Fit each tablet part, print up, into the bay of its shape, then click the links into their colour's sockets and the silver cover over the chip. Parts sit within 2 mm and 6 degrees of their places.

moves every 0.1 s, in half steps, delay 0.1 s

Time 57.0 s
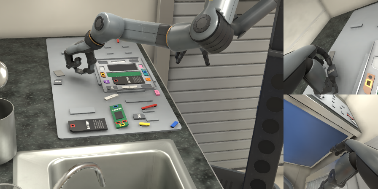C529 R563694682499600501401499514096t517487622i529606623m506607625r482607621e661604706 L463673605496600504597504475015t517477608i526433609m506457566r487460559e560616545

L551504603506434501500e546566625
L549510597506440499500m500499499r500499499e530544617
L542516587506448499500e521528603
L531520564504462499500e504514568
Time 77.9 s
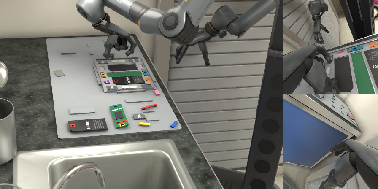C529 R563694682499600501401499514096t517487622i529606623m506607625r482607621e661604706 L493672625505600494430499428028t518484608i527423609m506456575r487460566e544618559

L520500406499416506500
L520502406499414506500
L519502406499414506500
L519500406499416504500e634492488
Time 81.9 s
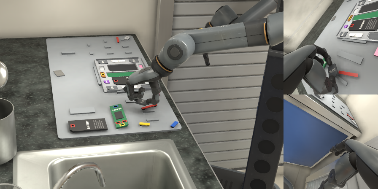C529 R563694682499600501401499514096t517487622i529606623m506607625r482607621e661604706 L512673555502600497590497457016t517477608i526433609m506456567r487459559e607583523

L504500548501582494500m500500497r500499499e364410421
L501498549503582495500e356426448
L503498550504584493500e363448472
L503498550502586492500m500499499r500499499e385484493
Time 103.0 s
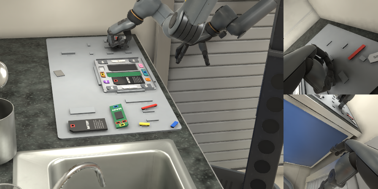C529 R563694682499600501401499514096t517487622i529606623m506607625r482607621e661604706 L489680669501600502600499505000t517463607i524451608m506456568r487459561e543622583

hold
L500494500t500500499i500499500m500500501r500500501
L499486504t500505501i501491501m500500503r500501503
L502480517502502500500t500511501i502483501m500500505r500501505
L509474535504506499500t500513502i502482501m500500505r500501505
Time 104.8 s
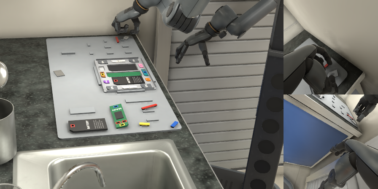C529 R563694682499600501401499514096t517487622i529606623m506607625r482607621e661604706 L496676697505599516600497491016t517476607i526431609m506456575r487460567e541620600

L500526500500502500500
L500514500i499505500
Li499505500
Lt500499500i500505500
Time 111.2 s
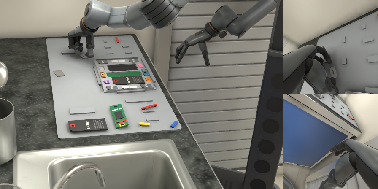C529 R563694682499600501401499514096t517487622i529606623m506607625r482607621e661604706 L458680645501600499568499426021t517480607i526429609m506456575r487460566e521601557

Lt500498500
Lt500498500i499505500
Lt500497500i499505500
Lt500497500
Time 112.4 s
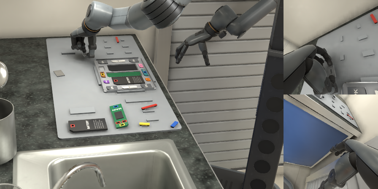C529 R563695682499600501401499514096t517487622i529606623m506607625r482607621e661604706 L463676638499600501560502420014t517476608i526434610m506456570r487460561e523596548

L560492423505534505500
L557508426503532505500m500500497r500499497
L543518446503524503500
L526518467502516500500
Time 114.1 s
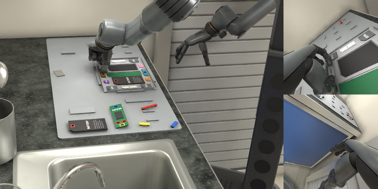C529 R563694682499600501401499514096t517487622i529606623m506607625r482607621e661604706 L477680622494600507538509408014t517475608i526434610m506456563r487458557e528586534

L498502500492500488500
hold
hold
hold
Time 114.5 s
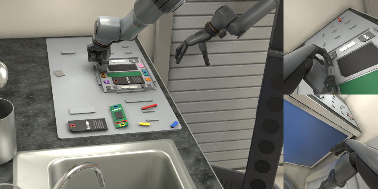C529 R563695682499600501401499514096t517487622i529606623m506607625r482607621e661604706 L477680621501600502539502408014t517475608i526434610m506456563r487458557e524583535

Lt501497499i500505497m500499500r500499499
L498502502t500499500i500502499r500499500
Lt500501500i500499500m500501500r500501500
Lt500502500m500501500r500501501
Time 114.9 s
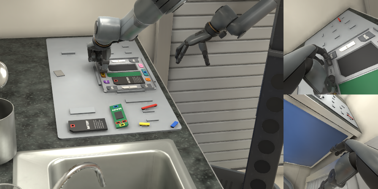C529 R563694682499600501401499514096t517487622i529606623m506607625r482607621e661604706 L477680622501600502539502408014t517475608i526434610m506455563r486457557e524583535

L500496500t500503500i500497500
L498488498t500502500i500498500
L493480484500506500500i500498500m500500502r500500502
L491476467500512500500t500499500m500500506r500501505
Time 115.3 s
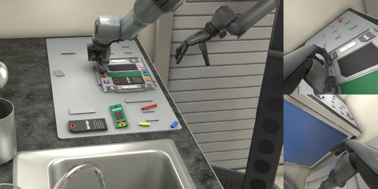C529 R563695682499600501401499514096t517487622i529606623m506607625r482607621e661604706 L477679621501600502538502408017t517478608i526431610m506456563r487458558e523580535

L487480456500516500500m500499507r500501505
L486484454500518500500i500500499m500500506r500501506
L484486451498516500500m500500506e478440506
L484486451498516500500r500500503e502474492
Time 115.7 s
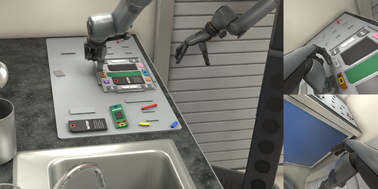C529 R563694682499600501401499514096t517487622i529606623m506607625r482607621e661604706 L474675613500600502528502404017t517477608i526431610m506456570r487460563e518567535

L483488437498524500500m500500503r500500502e523506478
L478490415498534500500e527518477
L473490400498538500500e519518486
L468484393500542500500e512512492
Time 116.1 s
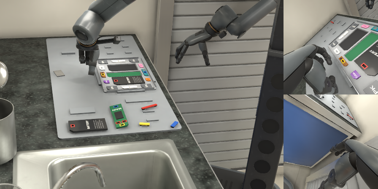C529 R563694682499600501401499514096t517487622i529606623m506607625r482607621e661604706 L469672596500600501507501400017t517477608i526431609m506456575r487460567e522567531

L466480386500544498500e504510501
L466476384498544498500e492510510
L466474382496544499500
L467474380496544499500
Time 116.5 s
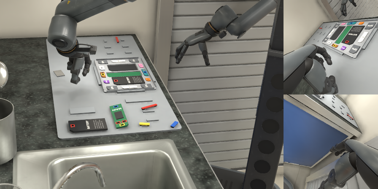C529 R563694682499600501401499514096t517487622i529606623m506607625r482607621e661604706 L463668574500600502479502402017t517477608i526431609m506456575r487460567e522568531

L470476385496542499500
L472478396496538499500
L476482413497532497500
L485488439497522497500
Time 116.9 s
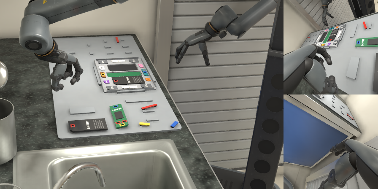C529 R563694682499600501401499514096t517487622i529606623m506607625r482607621e661604706 L455661548499600501447501415017t517477608i526431609m506456575r487460567e514574542

L493494466497514497500
hold
L501500496
hold
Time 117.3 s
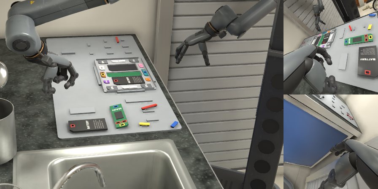C529 R563695682499600501401499514096t517487622i529606623m506607625r482607621e661604706 L454660542501600501440501420017t517477608i526431609m506456575r487460567e510576548

hold
hold
L516506501500506498500t500502500i500498500
L538514504501514496500t500508501i501492500
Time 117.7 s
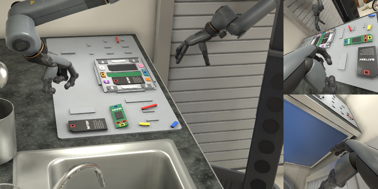C529 R563694682499600501401499514096t517487622i529606623m506607625r482607621e661604706 L454660541501600500440501420017t517477608i526431609m506456575r487460567e510576548

L566522506501524494500t500509501i501492500e532484446
L588530509504534491500t501506500e536482448
L604536510507540487500
L610538514507542487500t500501499i500499500
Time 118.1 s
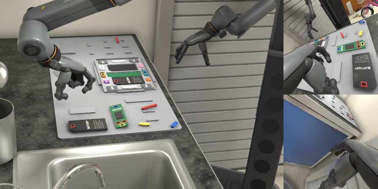C529 R563695682499600501401499514096t517487622i529606623m506607625r482607621e661604706 L470666543507600501424506435029t517485608i527423609m506456575r487460567e519572535

L604532512507538487500
L592526510508534490500
L568524507506526491500
L544520505503516495500
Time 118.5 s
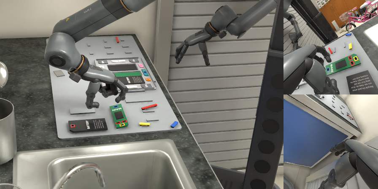C529 R563694682499600501401499514096t517487622i529606623m506607625r482607621e661604706 L492673545516599504410516459029t517485608i527422609m506456575r487460567e525572529

L520512504
L504504501500502498500
hold
L500500500
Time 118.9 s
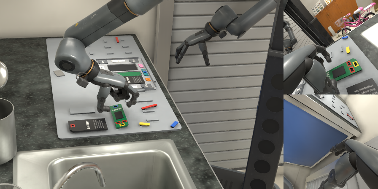C529 R563694682499600501401499514096t517487622i529606623m506607625r482607621e661604706 L496675546518598504409518464029t517485608i527422609m506456575r487460567e526572529

L500502500t500497500i500503500
L500516500t500495500i499505500
L500528500e493514513
L500524498t500496500i499505500
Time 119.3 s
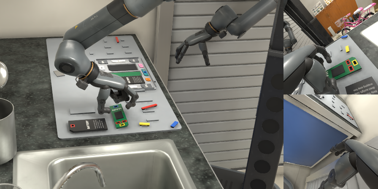C529 R563694682499600501401499514096t517487622i529606623m506607625r482607621e661604706 L496678546518598504409518464024t517481608i526426609m506456575r487460567e525574531

L498512500t500497500i499505500
L500504500i499505500
Lt500498500i500505500
L500500500502500500500t500497500i500505500
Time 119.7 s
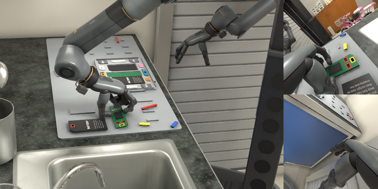C529 R563694682499600501401499514096t517487622i529606623m506607625r482607621e661604706 L496680546518598504409518464018t517479608i526432609m506456575r487460567e524575532

Lt500500499i500501499
L500502500t500498499i500503499m500500498r500500498
Li500503498m500500497r500500497
L500496500t501496499i500504499
L501490504500502500500m500500497r500500497
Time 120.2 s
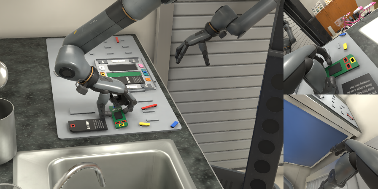C529 R563695682499600501401499514096t517487622i529606623m506607625r482607621e661604706 L496680546518598504409518464018t517478608i526432609m506456572r487460564e525575531

L502482517500512502500i500505499m500500497r500500497
L502476529501520504500t500496499m500500497
L501484523502514502500i499507497m500500497r500500497
L500494508t500494499i499508497m500500497
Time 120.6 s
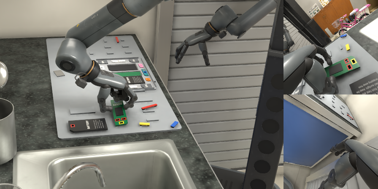C529 R563694682499600501401499514096t517487622i529606623m506607625r482607621e661604706 L496676550516599504405517473017t517477608i526432610m506456569r487460561e525572530

hold
Lt501494498m500500497r500499498
L500500500
hold
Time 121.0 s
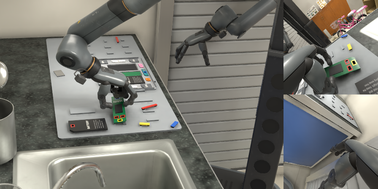C529 R563694682499600501401499514096t517487622i529606623m506607625r482607621e661604706 L496676550516599504405517473017t517478609i526433609m506456566r487459559e525572530

L503494523502516502500m500499498r500499499
L505484562503542505500
L508482596503562507500
L508490614504572509500e468510532
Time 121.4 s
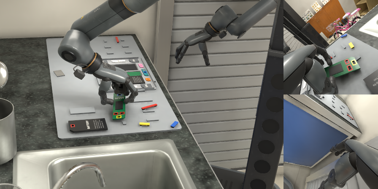C529 R563694682499600501401499514096t517487622i529606623m506607625r482607621e661604706 L497674559515599502401515494017t517477608i526433609m506455563r487458557e522572532

L509498619504576509500e461520547
L509498619502578509500
L511500617501578506500
L511500617499576506500
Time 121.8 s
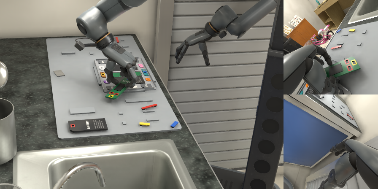C529 R563694682499600501401499514096t517487622i529606623m506607625r482607621e661604706 L498673584509600498414508550017t517477608i526433610m506455563r487458557e514578544

L511502611499574506500
L510508603499568506500e466528589
L511516582497554503500e469512585
L506520555498536502500e479506567
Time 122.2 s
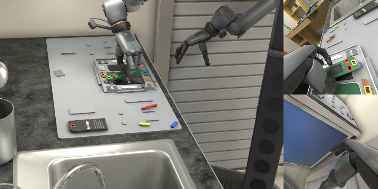C529 R563695682499600501401499514096t517487622i529606623m506607625r482607621e661604706 L500674605503600494447507585017t517477608i526432610m506455563r487458557e508583559

L502516529500520502500e490502539
L500508510
hold
hold
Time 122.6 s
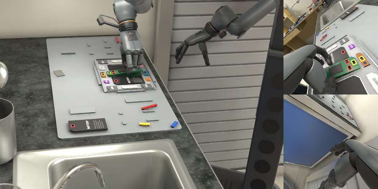C529 R563695682499600501401499514096t517487622i529606623m506607625r482607621e661604706 L501677613501600493464507593017t517478609i526432610m506455563r487458557e505584568

hold
L504502501498500510500
L504504499494498519500
L504508499495498515500
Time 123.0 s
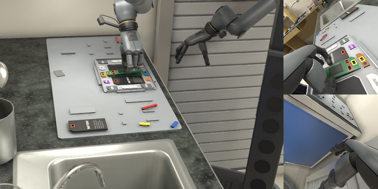C529 R563695682499600501401499514096t517487622i529606623m506607625r482607621e661604706 L501677613496600492463506593017t517478609i526432610m506455563r487458557e505585569

L502510498
L500508498
L498506500
L495504503
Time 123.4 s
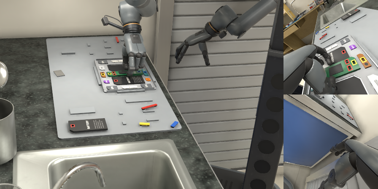C529 R563694682499600501401499514096t517487622i529606623m506607625r482607621e661604706 L501679613492599490462506592017t517477608i526432610m506455563r487458557e506586570

L495504503
L498504502503500503500
L500502500505500505500
L500500500505500503500
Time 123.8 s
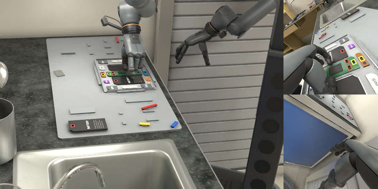C529 R563695682499600501401499514096t517487622i529606623m506607625r482607621e661604706 L500680613490599491462504592017t517477608i526432610m506455563r487458557e506586569

hold
hold
L500502500t501495498i499506497r500499499
L500502498t501498499i500502499r500500499
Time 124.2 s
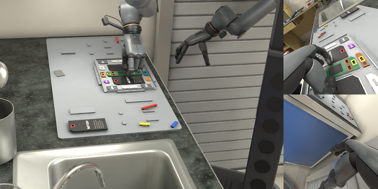C529 R563694682499600501401499514096t517487622i529606623m506607625r482607621e661604706 L500680613489599493462502592017t517477608i526432610m506455563r486458557e506586568

Lt500501500i500499500r500501500
Lt500502500r500501501
L500496498t500503500i500497500
L500490500500498500500t500503500i500496500
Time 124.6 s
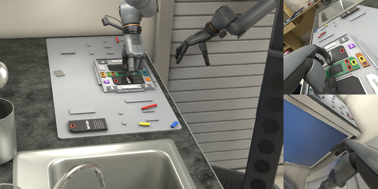C529 R563695682499600501401499514096t517487622i529606623m506607625r482607621e661604706 L501679613489599493462503592019t517479608i526431609m506455563r487458557e506586568

L498480502502488500500t500505500i501493500m500501502r500500502
L498474502504472501500t500510504i501489503m500500506r500501505
L496474499506450501500t500513511i501486510m500500506r500501505
L494476501510430502500t500512512i500490511m500500506r500501506
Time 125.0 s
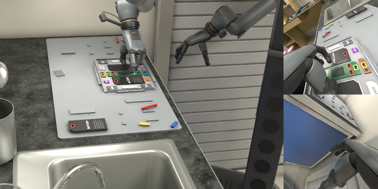C529 R563694682499600501401499514096t517487622i529606623m506607625r482607621e661604706 L500675613490599493448500585031t517486611i527422612m506456567r487459561e506584566

L490482500512418503500t500507508m500500505
L490488500512412501500i500498504m500501505r500500503
L490494500510410500500r500500502
L488498497510410500500m500500502
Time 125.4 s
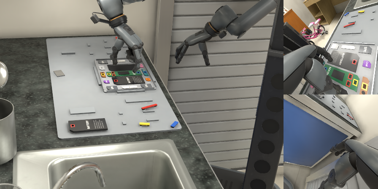C529 R563694682499600501401499514096t517487622i529606623m506607625r482607621e661604706 L498672614492600495405494530045t516496621i527412622m506457574r487460566e510583555

L488500497510410500500e526490446
L490500498510408500500e528488445
L490500498510408500500e535488442
L491500496510410500500e539486441
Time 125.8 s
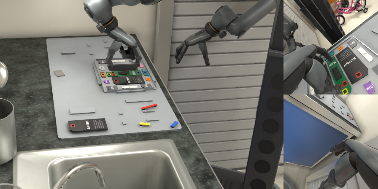C529 R563694682499600501401499514096t517487622i529606623m506607625r482607621e661604706 L496672613494600496408493462045t516496621i527412623m506456575r487460567e516581543

L491500496508410500500
L491500496506408499500
L493498496506408499500
L493498496506410499500
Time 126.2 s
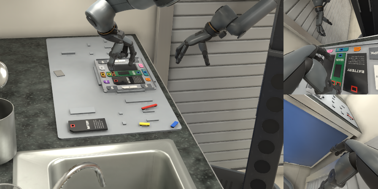C529 R563694682499600501401499514096t517487622i529606623m506607625r482607621e661604706 L494671612497600497454495411045t516496621i527412623m506456575r487460567e525577532

L495496497506412499500
L497494497506416499500e552494460
L498492500504422499500
L500492502504426499500e573544475
